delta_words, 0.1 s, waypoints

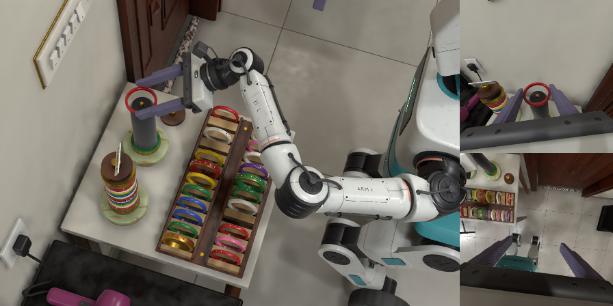R 284 1134 1013, 0 100 0, 33 0 94, 128. L -118 1298 797, -86 50 -4, -5 0 100, 70. Base. Camera 1531, 5 89 46, 100 -6 0

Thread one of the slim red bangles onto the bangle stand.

R away 1 L down 50 tipaway 0 close 9 B500500500
